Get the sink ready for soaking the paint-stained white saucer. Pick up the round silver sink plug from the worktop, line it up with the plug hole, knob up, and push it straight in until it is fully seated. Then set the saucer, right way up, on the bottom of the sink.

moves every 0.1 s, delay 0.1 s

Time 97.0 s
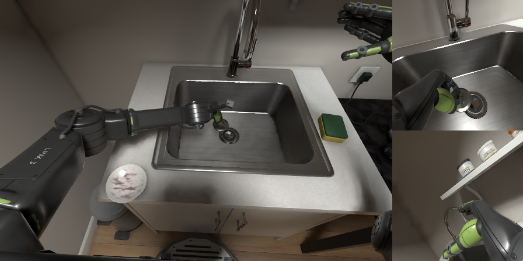C553 R573547345405512530524468592096t515488623i521606624m504606625r487607622l472604602e600608261 L524649370546589500500500400005t515467624i515437625m507455562r490458556l478458551e436584311

hold
hold
hold
hold
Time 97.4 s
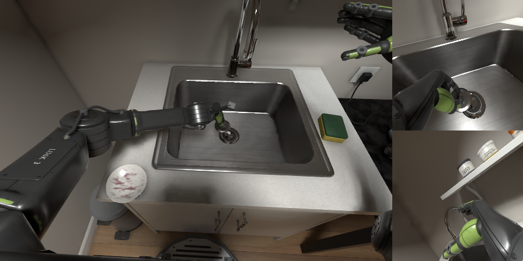C553 R573547345405512530524468592096t515488623i521606624m504606625r487607622l472604602e600608261 L526650370546589499498500400005t515467624i515437625m507455562r490458556l478458551e438585311

L506505498t500489496i502512496r500499500
L513512497t500490497i502510497
L518517496t500492498i501509498
L518519497i501507498
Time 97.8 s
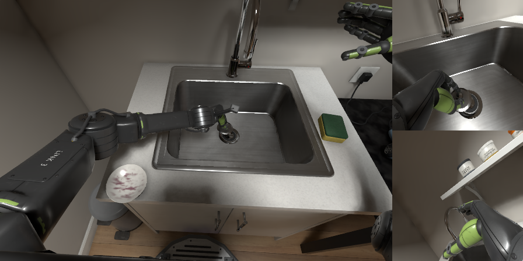C553 R573547345405512530524468592096t515488623i521606624m504606625r487607622l472604602e600608261 L529653369546589499498500400006t515467624i515437625m507455562r490457556l478458551e441586310

L513519497t501493498m500500501
L506517498i501507498l500500501
L501514498m500500502r500500501
L499511499i501506498
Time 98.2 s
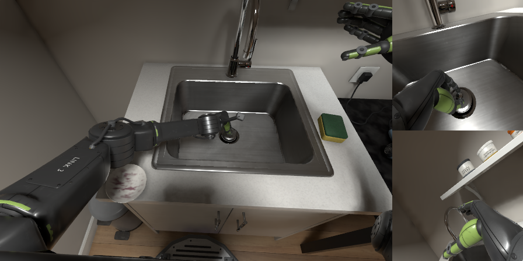C553 R573547345405512530524468592096t515488623i521606624m504606625r487607622l472604602e600608261 L534662369546589499498500400006t515467624i515437625m507455563r490457556l478458551e450591307

L499509499t501494498l501501501
L499507499t501494499m500500501r500501501
L499507499m500500501
L499508498
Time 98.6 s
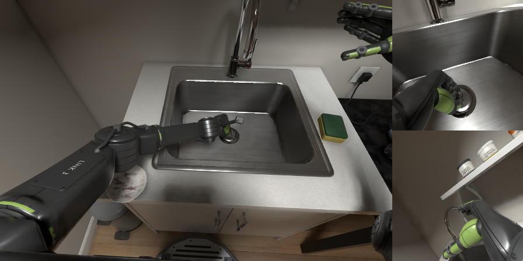C553 R573547345405512530524468592096t515488623i521606624m504606625r487607622l472604602e600608262 L535666369547588499498500400006t515468624i515437625m507456564r490458557l478459552e453593306

L499505498
hold
hold
L499502499t499496499i500504499m500500501l500500501
L499500499t500499500i500501500m500500501
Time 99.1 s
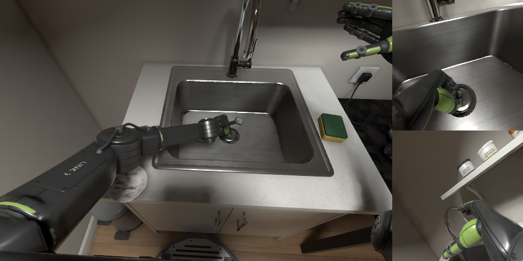C553 R573547345405512530524468592096t515488623i521606624m504606625r487607622l472604602e600608262 L535667369547588499498500400006t516467625i515437625m507456565r490458558l478459552e454593306

L499499499t500501500i500499500m500500499l500500499
L499497499t500503500i500497500m500500499l500500499
L499490498t500505500i500495500
L499482499t500520499i500483500m500501504r500500502l501501503
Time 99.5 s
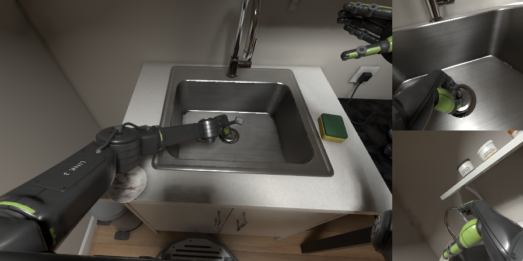C553 R573547345405512530524468592096t515488623i521606624m504606625r487607622l472604602e600608262 L535667369546589499498500400009t516469625i515435625m507456565r490458558l478459552e453593305

L499475499t500529500i500473501m500500506r500500504
L499471499t500525500i500478500m500501507r500501503
L499474499m499500505r500500502l500500502
L499481499r500500502
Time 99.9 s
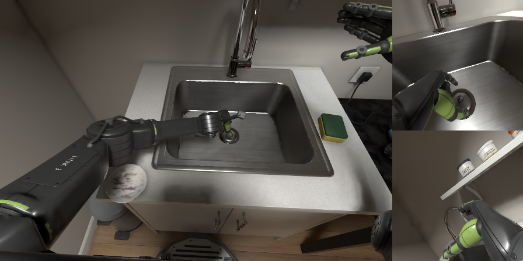C553 R573547345405512530524468592096t515488623i521606624m504606625r487607622l472604602e600608261 L535658369546589500499500400048t515495625i515409626m507456571r490459561l479460555e448589308

L500490499m500500502r500500502l500500502
L499496499r500500502
Lm500500501r500500502l500500502
hold
hold
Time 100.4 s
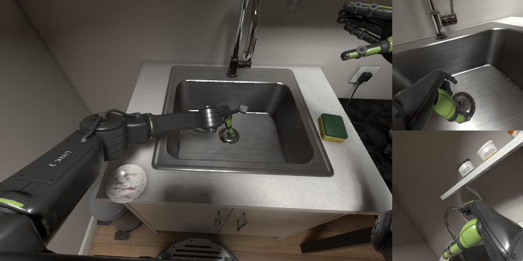C553 R573547345405512530524468592096t515488623i521606624m504606625r487607622l472604602e600608261 L535653369546589499498500400054t516500625i515406625m506457574r490459564l478460558e447586310

Lt499501500i501498500m500500504
Lt499505500i504494500m499498521l501500501
Lt500509499i506491500m499477542r500501501
Lt500510499i506491499m500445544
Li505495499m501447527
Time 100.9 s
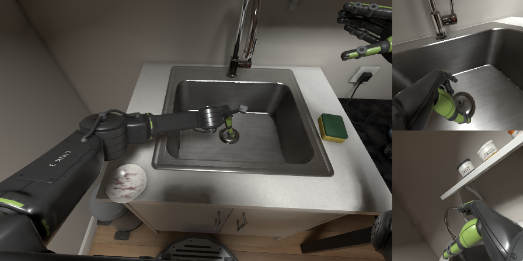C553 R573547345405512530524468592096t515488623i521606624m504606625r487607622l472604602e600608261 L535653369546589499498500400060t515504625i518402625m505457589r490459565l478460559e447586310

Lm501465507
Lm501484499
hold
hold
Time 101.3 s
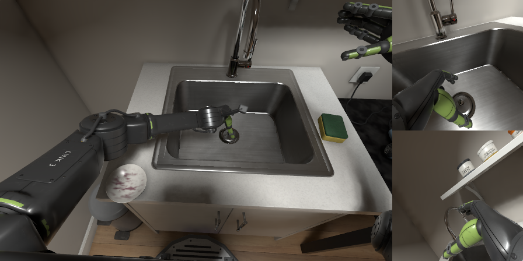C553 R573547345405512530524468592096t515488623i521606624m504606625r487607622l472604602e600608261 L535653369546589499498500400096t515512623i524395625m506400626r490460566l479460559e447586310

hold
hold
L492493495498498499500t500485502i500510501m500510500
L483486491496495499500t500482501i500512500m500512500
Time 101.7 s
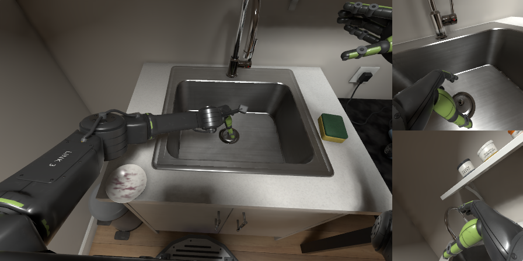C553 R573547345405512530524468592096t515488623i521606624m504606625r487607622l472604602e600608261 L534653368546589499499500400096t515511623i524396625m506395625r490460566l479460559e447586310

L473478487494492499500t500485501i500511500m500512500
L466473483492490499500t500488500i500510499m500512500
L461469481490489499500t500486500i500512500m500512500
L460468480489489499500t500485500i500512500m500512500
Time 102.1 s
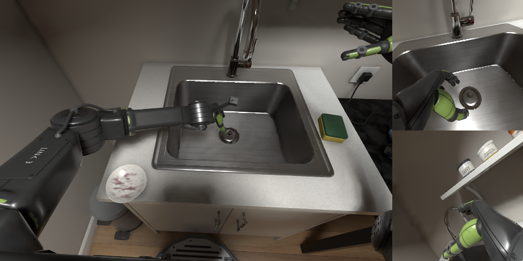C553 R573547345405512530524468592096t515488623i521606624m504606625r487607622l472604602e600608261 L522643363548588497512490401063t515491624i524413625m506412625r490460566l479460559e434583311

L460467480489489500500t500489500i500513500m500512500
L460468480489488500500t500491500i500512500m500512500
L459468480490488499500t500493500i500511500m500512500
L459468480490488499500t501494498i500503499m500503499
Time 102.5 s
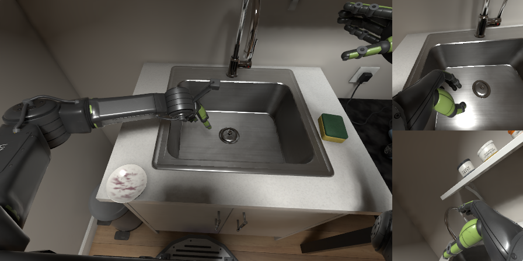C553 R574547345405512530524468592096t515488623i521606624m504606625r487607622l472604602e600608261 L505630354549587492529475407033t515476625i524429625m506427625r490460566l479460559e418576310

L459468480489489499500t500498500i500503500m500504500
L459468480489489499500t500493498i499504499m500504499
L459469479489488499500t501483495i499510498m500510497r500500497l500500498
L459471477489488499500t500498500i500501500m500502500r500501500l500501500
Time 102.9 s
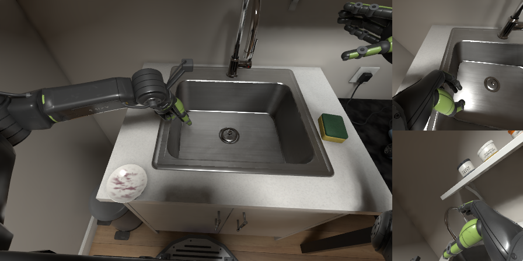C553 R574547345405512530524468592096t515488623i521606624m504606625r487607622l472604602e601608262 L488617346552585489544462418019t515469623i523435625m506434624r490460566l479460559e403569305

L457476474488488499500t501494498i500503499m500504499r500500498l500500498
L457481471488488499500t499511503i501495501m500496502r500500502l500500501
L457488468488487499500
L458494466489487499500
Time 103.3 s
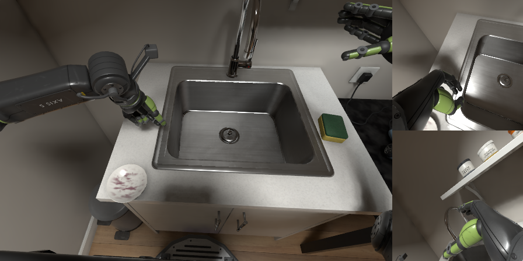C553 R574547345405512530524468592096t515488623i521606624m504606625r487607622l472604602e601608262 L470608335556582485557450435016t515467623i524436624m506436624r490460565l478461558e389563296

L459501463489488500500i500499501
L459505462489489500500
L460507462489488499500
L461507462489488499500
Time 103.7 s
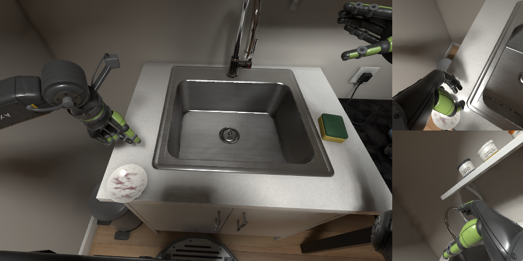C553 R574547345405512530524468592096t515488623i521606624m504606625r487607622l472604602e601608262 L453608320559579483567441455024t515472624i524434625m506434625r490460566l478461559e376560281

L463506463490489499500
L466505467491490499500
L475504476493493500500
L485503484495496500500
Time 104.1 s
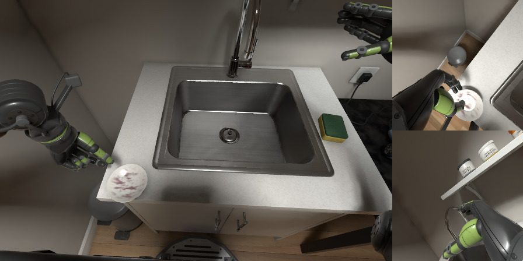C553 R574547346405513530524468592096t515488623i521606624m504606625r487607622l472604602e601608262 L438611305563576483572435475024t515473624i524434625m506434625r490460566l478461559e367556261

L493501492
hold
hold
hold
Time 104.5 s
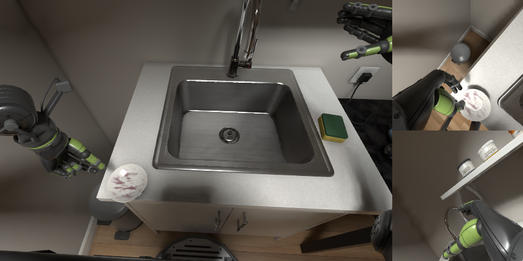C553 R574547346405513530524468592096t515488623i521606624m504606625r487607622l472604602e601608262 L435612303563575482572434479024t515473624i524434625m506434625r490460566l478461559e366554255

hold
L501511498
L502522498
L505526497
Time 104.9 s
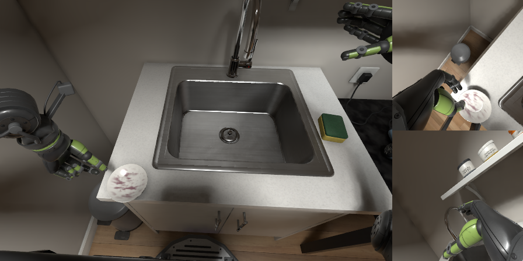C553 R574547346405512530524468592096t515488623i521606624m504606625r487607622l472604602e601608262 L436615303563575481572434478024t515473624i524434625m506434625r490460566l478461559e366555256

L507524497
L510516496
L511506496
hold
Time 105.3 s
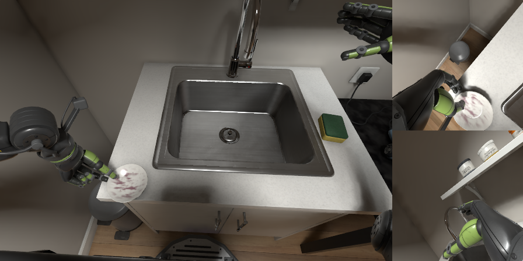C553 R574547346405513530524468592096t515488623i521606624m504606625r487607622l472604602e601608262 L439623302563575482572434478023t515473624i524434625m506435625r490460566l478461559e367558258

L503500498
Lm500498501
hold
Lm500497501
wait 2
L500501498t500495500i500505500m500504500
L499502499
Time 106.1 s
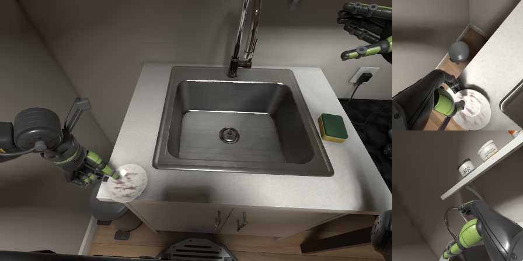C553 R574547346405513530524468592096t515488623i521606624m504606625r487607622l472604602e601608262 L440623301563576482572434478023t515473624i524434625m506435625r490460566l478461559e367559260

L498502499i500506500m500504500
L497502499t500496500i500506500m500504501
L497502499i500506500m500503501
L498502500t500496500i500506500m500504501
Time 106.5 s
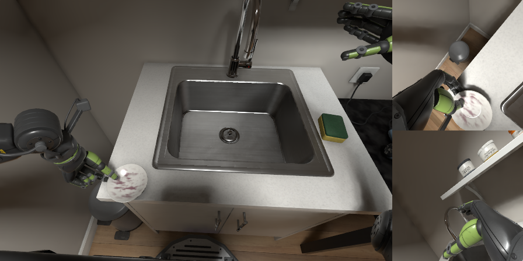C553 R574547346405513530524468592096t515488623i521606624m504606625r487607622l472604602e601608262 L439624301563575482572434478011t515467624i524441626m506442625r490460566l478461559e367559259

L498501500t500496500i500506499m500504500
L498501500t500496500i500505499m500504500
Lt500499500i500501500m500499500
L499498499t501491497i499504499m500503498r500500499
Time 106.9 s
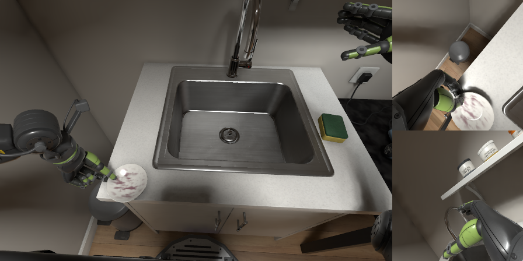C553 R574547346405513530524468592096t515488623i521606624m504606625r487607622l472604602e601608262 L438625302563575482572434478001t515464625i524448625m506447625r490460566l478461559e367558259

L500490499t502479491i497509496m499508495r500500497l501500498
L501480499t504470485i496515493m499513492
L504471501500499500500t504472486r500500497l501499497
L508468504m500514493r500500497
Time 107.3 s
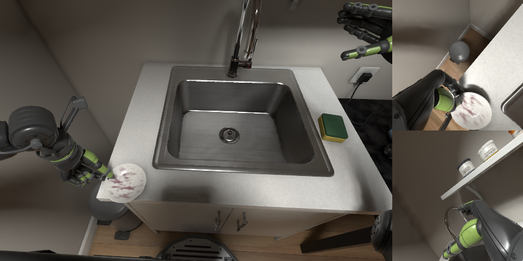C553 R574547346405513530524468592096t515488623i521606624m504606625r487607622l472604602e601608262 L438623302563575482572434479000t515461623i524448625m506448624r490460564l479461558e366557258

L520475513500499499500t505472486r500500497l500500498
L532485521500498498500r500500497l500500498
L541494526499497498500e522511551
L543499529499496498500i492513493r500499497l500499498
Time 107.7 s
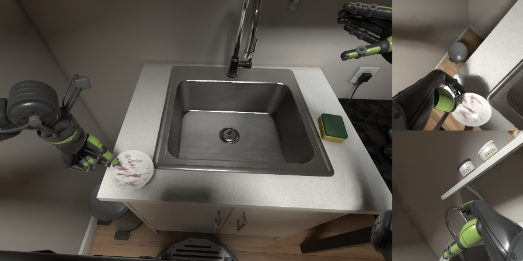C553 R574547346405513530524468591096t515488623i521606624m504606625r487607622l472604602e601608262 L444612306564575483572434480000t515461623i527450625m508449624r490460561l479460555e370559269

L544501529500497498500
L544501528500497497500i496515493m496513493r500499498l500499498
L543501528500496498500
L543502528500496498500
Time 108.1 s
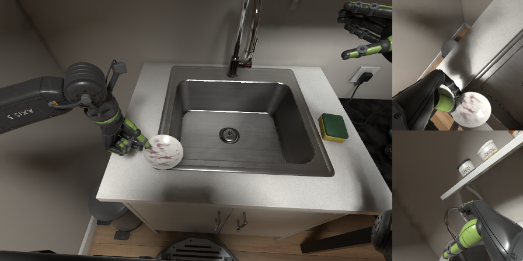C553 R574547345405513530524468592096t515488623i521606624m504606625r487607622l472604602e601607262 L465612320567573485571432484000t515462624i518450624m508450624r490459558l478459553e383564289

L543503528501497498500t504470486i500513494r500499499l500499499
L542505528501497497500
L542510525500496497500
L541518521500495498500t503469485i494508496m496513492r499499499
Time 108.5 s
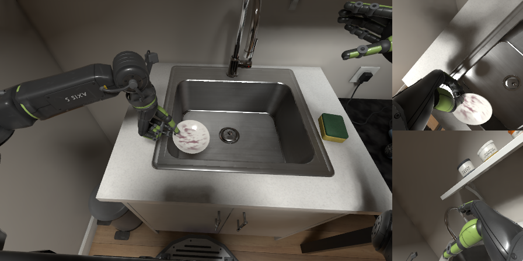C553 R574547345405512530524468592096t515488623i521606624m504606625r487607622l472604602e601607262 L484613332569571489570430488000t516463624i527452624m509449624r490458557l478458551e399567303

L537526516500496498500
L531533510500496497500
L525538505501496497500i495511494r500499500
L522542501501496498500
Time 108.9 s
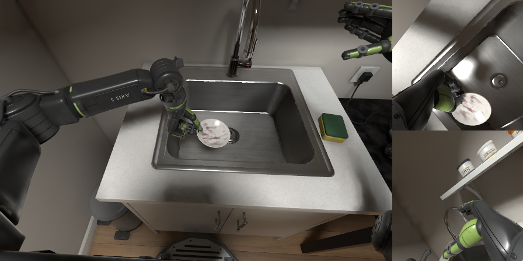C553 R574547345405512530524468592096t515488623i521606624m504606625r487607622l472604602e601607262 L499622340571569491569428492000t515462624i524450625m508449624r490457556l478458551e414574309

L520543498500497498500t504471486i497513494
L518544497500497498500i499515493
L517543497501497498500
L516539497501497499500
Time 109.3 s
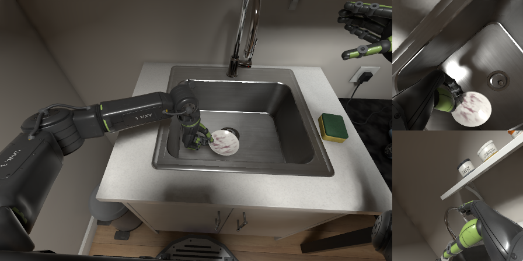C553 R574547345405512530524468592096t515488623i521606624m504606625r487607622l472604602e601607262 L509640341574567495567426496000t515462624i522449625m508450624r490457556l478458551e423583309

L512529498500498499500
L507519498500498499500
L503508499
hold
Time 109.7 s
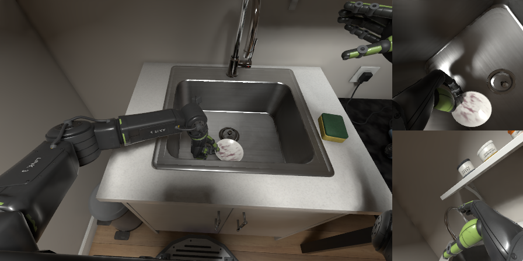C553 R573547345405512530524468592096t515488623i521606624m504606625r487607622l472604602e600607262 L516655340575566498566425498000t516462624i521449625m508450624r490457556l478458551e430590307

hold
hold
L499508499500500502500t502471486i498514494m497513492
L499517499500500505500
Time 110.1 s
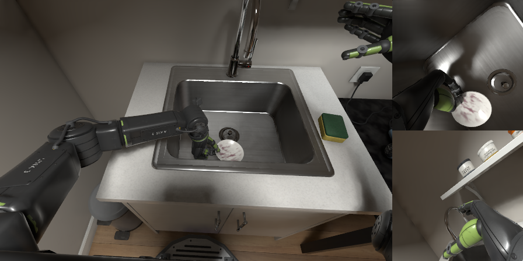C553 R573547345405512530524468592096t515488623i521606624m504606625r487607622l472604602e601607262 L516656340575566499566425498000t516462624i521449625m508450624r490457556l478458551e430590307

L500519498500500505500
L499516499500500505500i500516492
L499513499500500504500
L499510499501500503500i499514493
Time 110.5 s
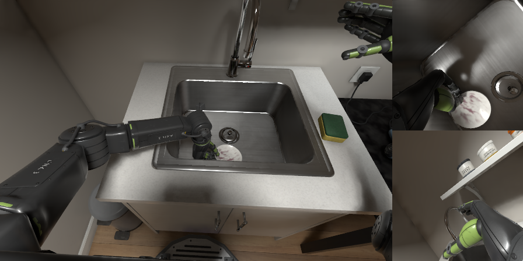C553 R573547345405512530524468592096t515488623i521606624m504606625r487607622l472604602e600607262 L516664340570571498571430498000t515462624i521449625m507450624r490457556l478458551e435592306

L499506499i496505498
L499502499500500501500
Li495508496
Lt503472487i496512495
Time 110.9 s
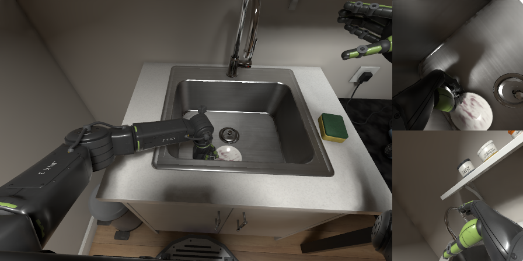C553 R573547345405512530524468592096t515488623i521606624m504606625r487607622l472604602e600607262 L516667340568573499573432498000t514461624i526449625m507449624r490457556l478458551e438593306

Lt502479491i497509496m498511494
L500498499t501492497i499503499m499504498
L500497499t500501500i500498500m501499500
L501496499t501503500i500496500m502497500
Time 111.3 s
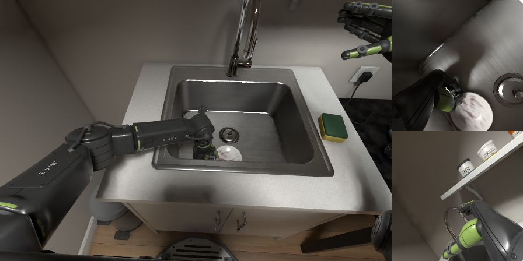C553 R573547345405512530524468592096t515488623i521606624m504606625r487607622l472604602e600607262 L516667340568573499573432498000t514462624i525449625m504449624r490457556l478458551e438593306

L502495499t500504500i501494500m501495500
L502495499t500517500i500483500m501483500r500502503l501502503
L501495499t500527500i500475500m501468499r500501503l501503504
L494493499t501534500i499468500m500467500r500502506l500501503
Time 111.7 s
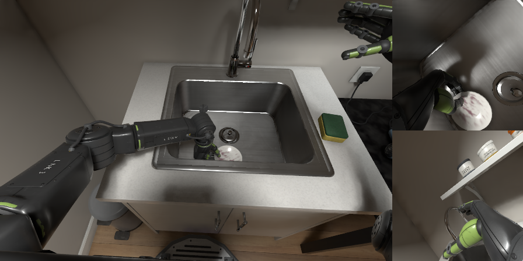C553 R573547345405512530524468592096t515488623i521606624m504606625r487607622l472604602e600607262 L517666340568573499573432498007t514466624i526443625m507444625r490457556l478458551e438592306

L486491499t501530500i499467500m500456500l501502503
L484483500t500522499i500469498m498460498l501502503
L487474500t500512498i499473495m498464493r500500502l501501503
L492465500500500499500i498484494m498473492r500500502
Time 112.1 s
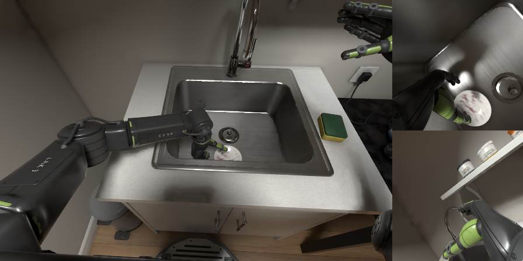C553 R573547345405512530524468591096t515488623i521606624m504606625r487607622l472604602e600607262 L514660340568573499573432498091t515508624i525403627m507399625r490460563l479462557e434590308

L497455500500500498500i499499499m500497500r500500502
L501450500500500496500i500504502m501513506r500500502l500500501
L505448501500500495500m501516506l500500501
L507447503499500494500m501511503
